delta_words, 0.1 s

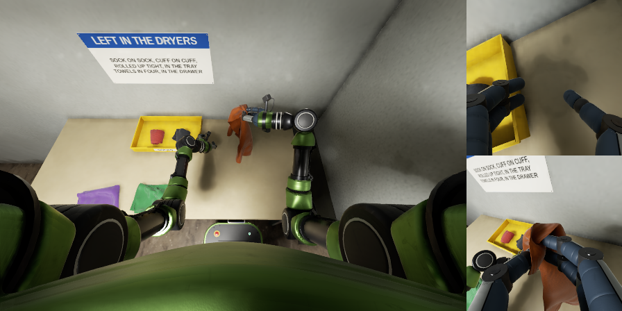R 55 540 470, -54 49 68, 84 21 50, 0, tips 0 -8 146, 12 6 147, -12 6 147. L -153 876 548, 5 69 72, 87 32 -37, 49, tips 0 34 146, 12 -33 147, -12 -32 147. Base. Head 0 63. Camera 1784, 0 89 45, 100 0 0

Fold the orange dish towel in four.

R left 4 up 1 near 4 ccw 1t500526485i500481491m500479489 L left 5 down 11 near 8 tipnear 7 ccw 8 tipright 5t500500500i500500500m500500500 B500500500 E500500
